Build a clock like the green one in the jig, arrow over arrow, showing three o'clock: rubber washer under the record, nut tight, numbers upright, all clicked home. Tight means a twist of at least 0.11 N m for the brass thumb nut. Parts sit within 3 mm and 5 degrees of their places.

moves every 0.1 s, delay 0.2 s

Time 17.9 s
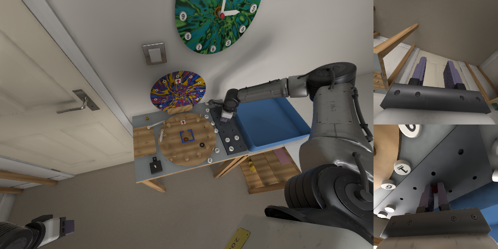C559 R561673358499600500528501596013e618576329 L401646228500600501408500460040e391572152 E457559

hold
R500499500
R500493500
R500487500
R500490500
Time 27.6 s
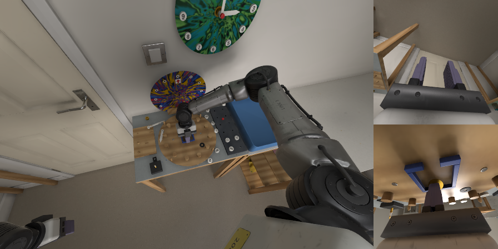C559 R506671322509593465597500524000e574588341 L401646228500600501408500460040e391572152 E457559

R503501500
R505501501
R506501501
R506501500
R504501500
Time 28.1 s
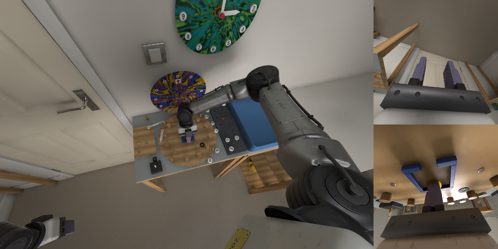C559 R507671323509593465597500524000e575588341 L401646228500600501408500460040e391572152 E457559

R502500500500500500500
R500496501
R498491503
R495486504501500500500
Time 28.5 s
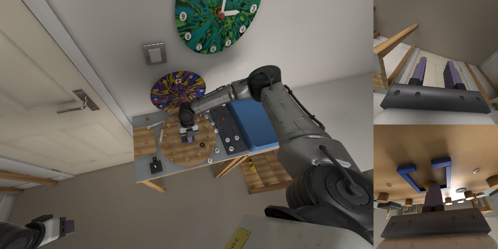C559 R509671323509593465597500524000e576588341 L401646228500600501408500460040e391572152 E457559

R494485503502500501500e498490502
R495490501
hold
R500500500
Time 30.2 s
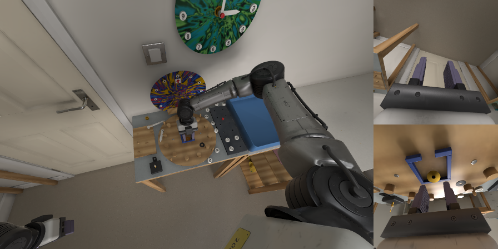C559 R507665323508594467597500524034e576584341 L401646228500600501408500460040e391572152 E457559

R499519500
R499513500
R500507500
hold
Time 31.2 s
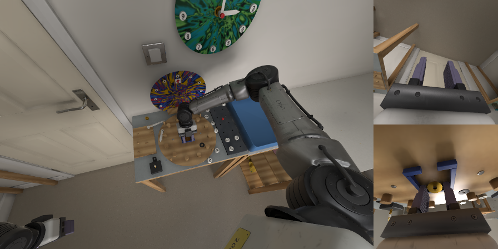C559 R507672323508594466597500524034e574588341 L401646228500600501408500460040e391572152 E457559

R500502499500500500497
hold
R501502499500500500497
hold
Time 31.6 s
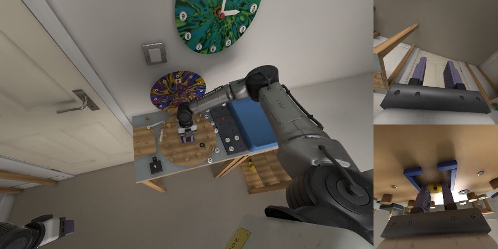C559 R507672324508594467597500524027e574588341 L401646228500600501408500460040e391572152 E457559

hold
R501502498500500500496
R501502498500500499508
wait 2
R501502499500500500500
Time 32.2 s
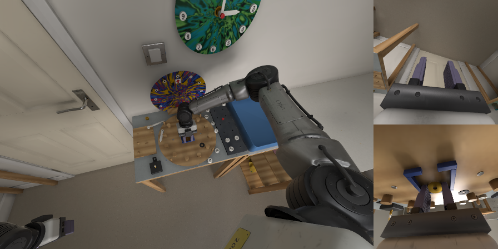C559 R507672324509594467597500524027e574588341 L401646228500600501408500460040e391572152 E457559

hold
hold
R503490499
R509480500501500500500
R526481507504500501500
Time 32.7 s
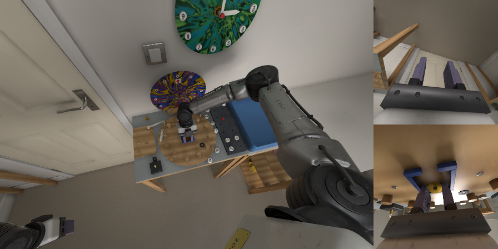C559 R507672324508594467597500524027e574588341 L401646228500600501408500460040e391572152 E457559

R543491513508500502500e544483496
R553498514509500502500
R554500514509500502500
R553501515509500502500
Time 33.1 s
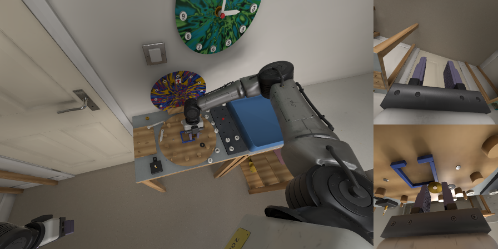C559 R517666326507596473597500524027e586582340 L401646228500600501408500460040e391572152 E457559

R554501515509500502500
R554501515509500502500
R553501515509500503500
R551502514509500502500
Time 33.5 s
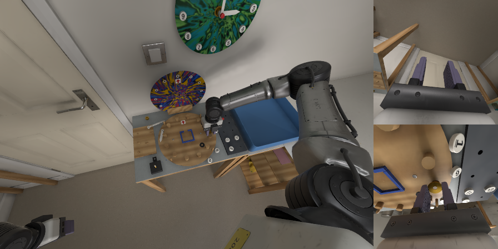C559 R540666333504599486597500524027e608579333 L401646228500600501408500460040e391572152 E457559

R546504513509500502500
R529510508
R512516503
R501516501
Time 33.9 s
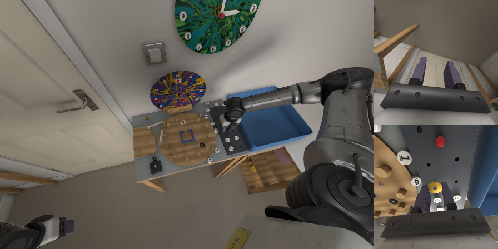C559 R561667339500600499597501524027e627575322 L401646228500600501408500460040e391572152 E457559

R500512500
R501506500
R500502500
hold
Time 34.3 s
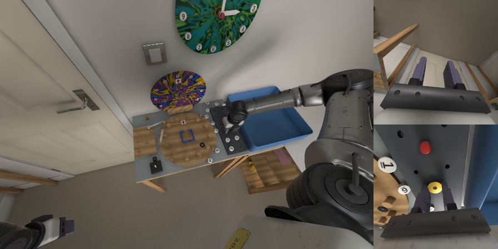C559 R564673339500600500597500524027e627577322 L401646228500600500408500460040e391572152 E457559

hold
R500500500500500500511
hold
hold
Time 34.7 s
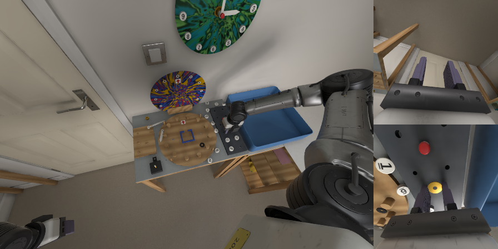C559 R564673339500600500597500524027e627577322 L401646228500600501408500460040e391572152 E457559

hold
hold
R500496500
R500492500
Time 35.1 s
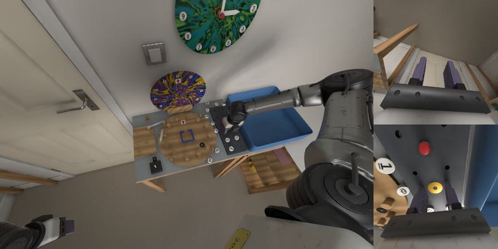C559 R564673340500600500597500524038e627577322 L401646228500600501408500460040e391572152 E457559

R500493500
hold
hold
hold
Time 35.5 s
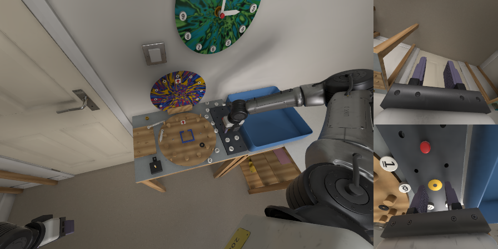C559 R564671339500600500597500524038e628576321 L401646228500600501408500460040e391572152 E457559

R494491500501501500497
R484483500502502500500
R466486501504503501500
R451494501505505501500e467505524
R443498500506506501497e457507528
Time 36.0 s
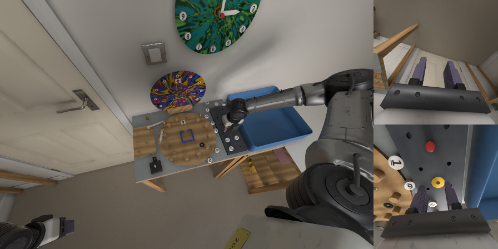C559 R562667339500600502597500523038e628576322 L401646228500600500408500460040e391572152 E457559

R443499500506506501500e452506527
R444500500505506501497
R443500501506505501500
R443500500506505501497
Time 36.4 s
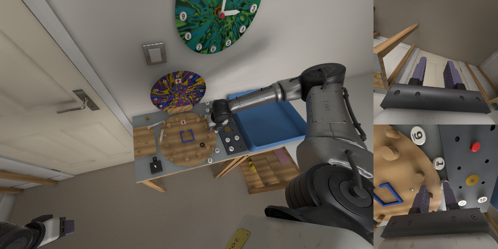C559 R539666340499600510599500515032e611579332 L401646228500600500408500460040e391572152 E457559

R444500499506506501500
R444499500506506501497e444508510
R444499501506505501500e442505507
R443498501506505500500
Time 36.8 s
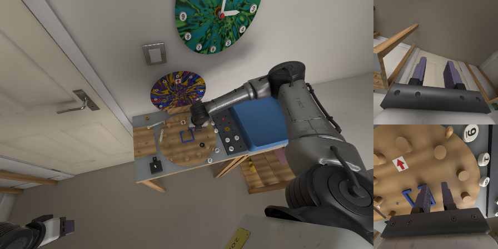C559 R515666340499598518600500506026e588583340 L401647228500600500408500460040e391572152 E457559

R444499500506506500500
R444500499506506500500
R446500500506505500500
R455499500505504500500e454503491
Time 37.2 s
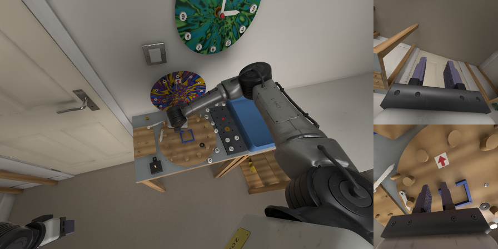C559 R491665340501596527600500498023e564586341 L401647228500600500408500460040e391572152 E457559

R467499500504504500500
R483499500
R495500500
hold
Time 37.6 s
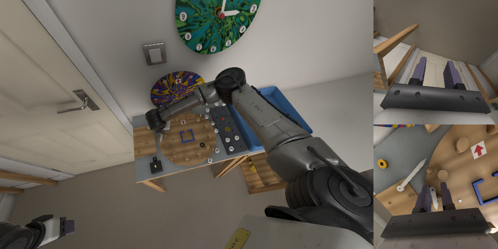C559 R472665340503594533600500491023e544588338 L401647228500600500408500460040e391572152 E457559

hold
R499509501500500498500
R499517501500500497500
R500518500
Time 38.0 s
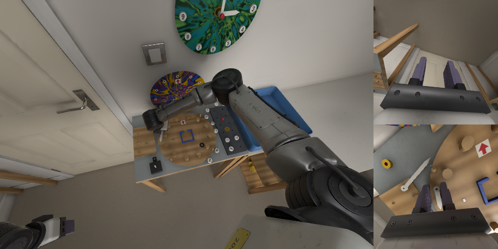C559 R471665340503594534600500490023e543588337 L401647228500600501408500460040e391572152 E457559

R501513500500500499500
hold
R500502500
hold
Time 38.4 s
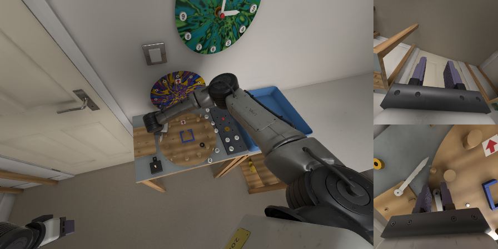C559 R471672340506594534599497490023e540592336 L401647228500600500408500460040e391572152 E457559

hold
R500500500500500500477
hold
hold
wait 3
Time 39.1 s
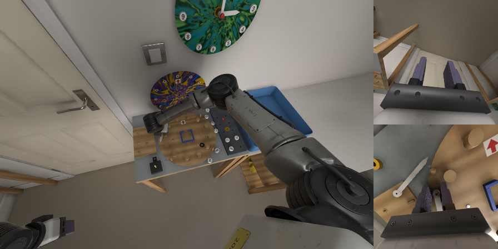C559 R471672340506594534599497490022e540592336 L401647228500600501408500460040e391572152 E457559

hold
hold
R495494497499500500500
R488490493498500501500
R475492486496500502500e484496495
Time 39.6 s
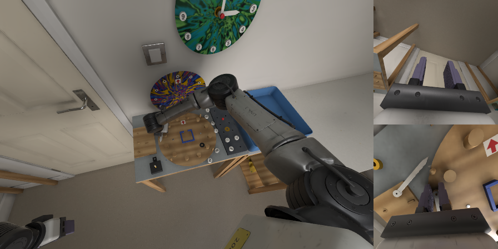C559 R470672340506594534599497490015e540592336 L401647228500600501408500460040e391572152 E457559

R468498481495500503500
R471502483496500503500
R482504489497500502500
R493507496
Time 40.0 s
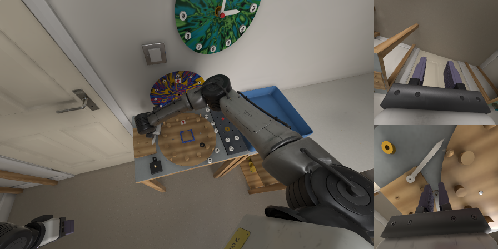C559 R460669334503596528600499490015e534592333 L401646228500600500408500460040e391572152 E457559

R498509499
hold
hold
hold
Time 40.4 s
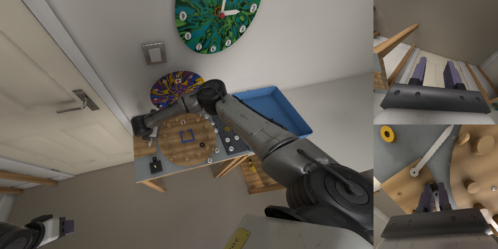C559 R457672332502596527600500490015e530594331 L401646228500600501408500460040e391571152 E457559

R500501500500500500540
R500501500500500500540
R500501500500500500540
R500501500500500500540
R500501500500500500540
R500500500500500500540
R501500500500500500535
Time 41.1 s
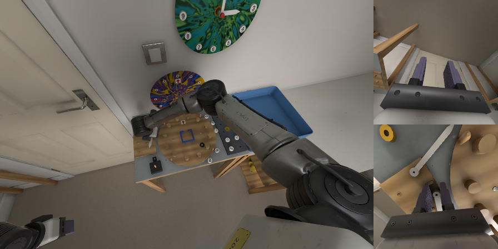C559 R457672332502596526600500490026e530595331 L401646228500600501408500460040e391572152 E457559

hold
hold
hold
hold
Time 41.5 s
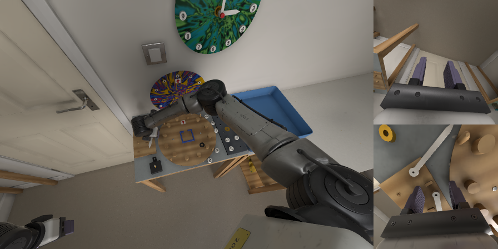C559 R457672332502596526600500490060e530595331 L401646228500600501408500460040e391572152 E457559

hold
R500499500
R501490499
R501479496499499500500
R503473484497496500500e506483507
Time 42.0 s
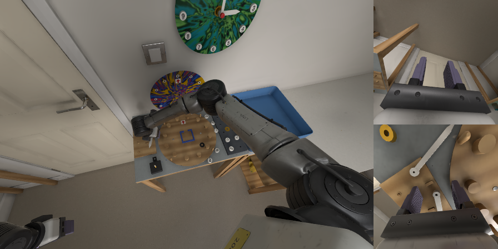C559 R457672332502596526600500490065e530595331 L401646228500600501408500460040e391571152 E457559

R507474470495492500500
R509482458493489500500
R511492452491488499500
R511497449491487499500e503501501
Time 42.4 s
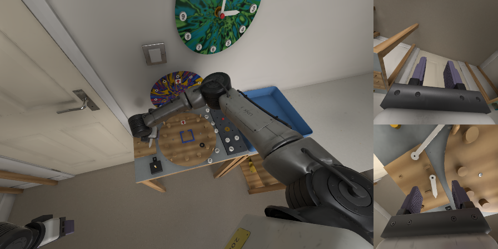C559 R459661323500598522600501498065e532589333 L401646228500600501408500460040e391572152 E457559

R512497449491487499500e500500500
R512497450491487499500
R511497453492488498500
R508501462494490498500
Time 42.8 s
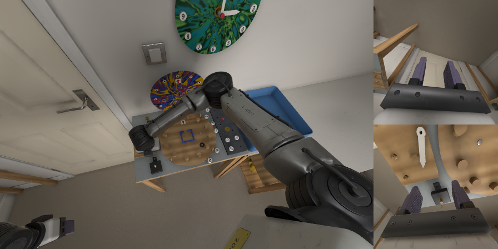C559 R464659302498600509598500517065e534589334 L401646228500600500408500460040e391572152 E457559

R505505475495493499500
R503505488497497499500
hold
hold
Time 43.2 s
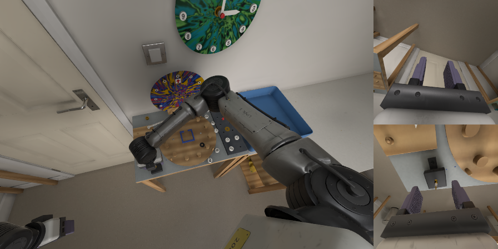C559 R467660288499600500595500530065e532592333 L401646228500600500408500460040e391572152 E457559

hold
R500511500
R500522500
R500527499e497513495
R499524499
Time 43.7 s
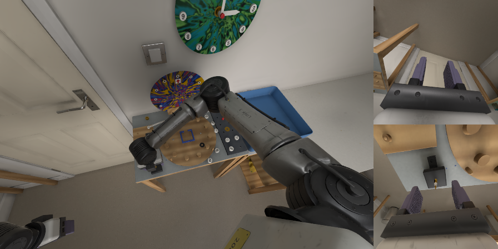C559 R467662288500600500595500530065e532593332 L401646228500600501408500460040e391572152 E457559

R500518500
R500512500
R500506500
R500503500
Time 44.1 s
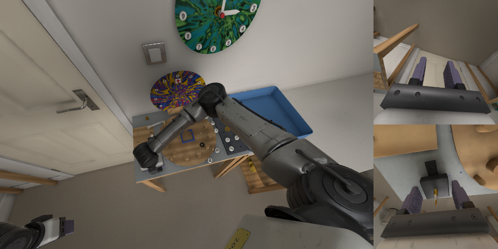C559 R467672287500600500595500530065e531598330 L401646228500600500408500460040e391571152 E457559

hold
hold
R500500500500500500460
R500499500500500500460
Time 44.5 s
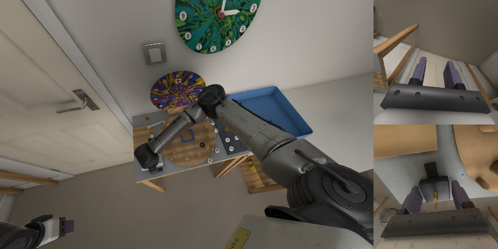C559 R467673287500600500595500530065e531599330 L401646228500600501408500460040e391571152 E457559

R500499500500500500460
hold
R500500500500500500460
R500500500500500500490
R500500500500500500490
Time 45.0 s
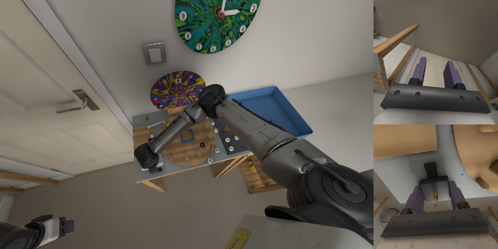C559 R467673287500600500595500530055e531599330 L401646228500600501408500460040e391571152 E457559

R500500500500500500490
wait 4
R501489501
R503478504
R512473514
R522476525500501500500e528479517
R531485534500502500500
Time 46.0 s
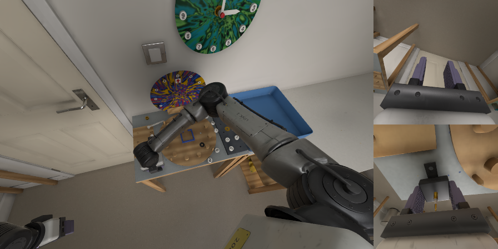C559 R467669288500600500595500530055e532597331 L401646228500600500408500460040e391571152 E457559

R534495538
R535500538500501499500
R535500538500502500500e545490510
R535500539e544490507
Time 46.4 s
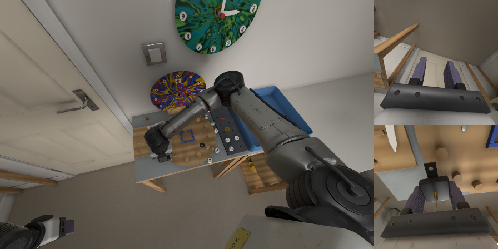C559 R479662301499600500596501528055e547590338 L401646228500600501408500460040e391572152 E457559

R535500539500502500500e544489505
R535501538
R533501537
R526504529501501499500
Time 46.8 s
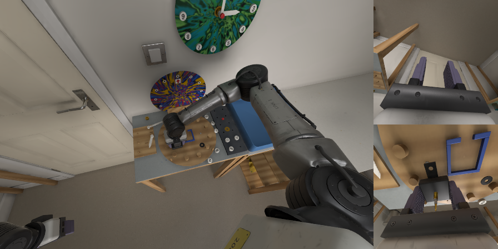C559 R494662317499600500597501526055e566586341 L401646228500600501408500460040e391572152 E457559

R518506520
R508505509500501500500
R503502503
hold
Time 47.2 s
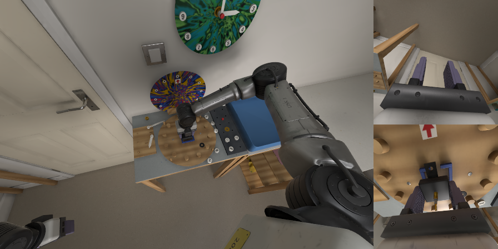C559 R505664330500600500597500524055e579585341 L401646228500600501408500460040e391572152 E457559

hold
hold
R499505499505500497500
R498509498509500495500
R498511497508500495500
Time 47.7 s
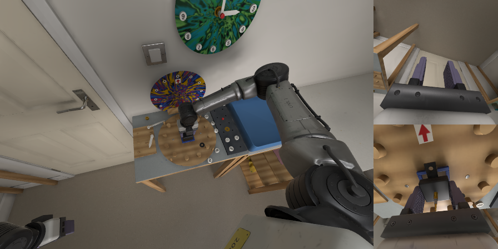C559 R506664330500600500597500524055e580585341 L401646228500600501408500460040e391572152 E457559

R500509499505500497500
R500506499
R500504498
R500505498498500501500
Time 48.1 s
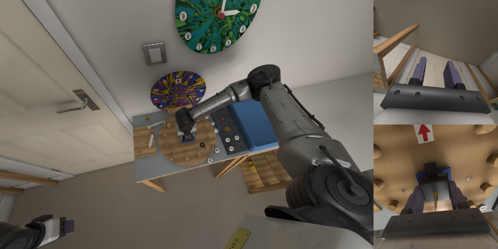C559 R505668330506599510597492524055e575587341 L401646228500600500408500460040e391572152 E457559

R500506499495500503500
R501507500494500503500
R502508500494501503500
R502509500496501502500e502500500
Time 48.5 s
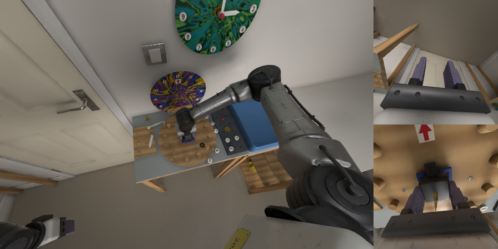C559 R505669329503600506597495524055e576587341 L401647228500600501408500460040e391572152 E457559

R502510500e499501500
hold
R501510500
hold
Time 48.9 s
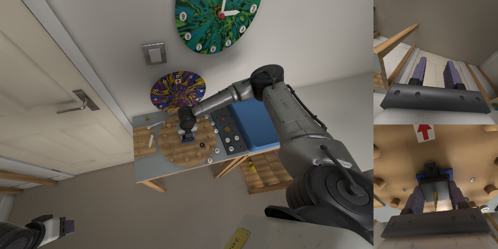C559 R505669330500600500597500524055e578587341 L401646228500600501408500460040e391572152 E457559

hold
R502504500
R502497500
R502491500
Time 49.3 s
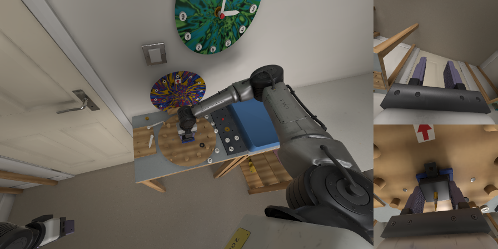C559 R505669330500600500597500524055e578587341 L401647228500600501408500460040e391572152 E457559

R500486500
R500490501
hold
hold
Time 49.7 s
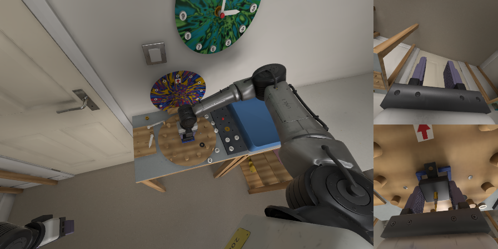C559 R506666330500600501597500523055e579586341 L401646228500600500408500460040e391572152 E457559

hold
hold
R499504500505500497500
R500507500510500494500
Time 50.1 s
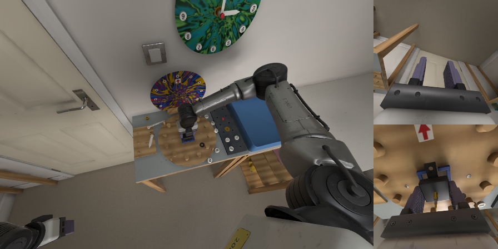C559 R506665330500600500597500523055e579585341 L401646228500600501408500460040e391572152 E457559

R499509500508499495500
R499508499
R500505499500500500500
R500505498498501502500
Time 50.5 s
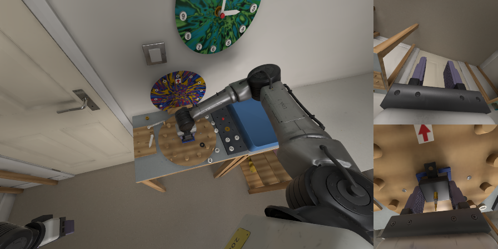C559 R505668330506599510597492524055e575587341 L401646228500600500408500460040e391572152 E457559

R500506499495500503500
R501508500493500504500
R502509501495500503500
R502510501498500501500
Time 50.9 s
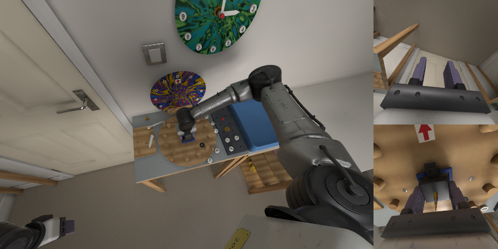C559 R505669329502600504597497524055e576587341 L401646228500600501408500460040e391572152 E457559

hold
hold
R502503500499501499500
R502497500e500495501
R502490499
